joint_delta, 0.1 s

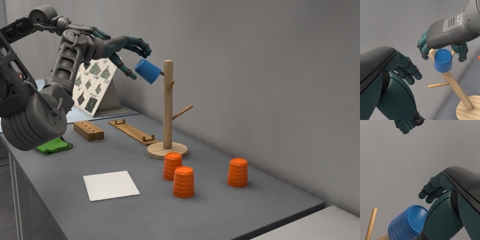R joints 24 15 -49 114 -37 -64 27, 579 -31 1104, 74 -27 -61, 66 43 61, 82, tips 15 -2 125, 21 95 125, 4 96 126, -12 95 122. L joints 18 48 -26 131 44 -49 13, 502 116 1121, 37 -30 -88, -68 56 -47, 76, tips 15 -1 124, 21 -92 125, 4 -92 126, -12 -92 122. Torso joints 453. Base. Camera 7 -1094 1262, 55 79 -27, 82 -56 2

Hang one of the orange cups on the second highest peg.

R498496497515499486491500t500500500i500501500m500500500r500500500 L500500500500500500500499t500501500i500500500m500500500r499500500 B500500500
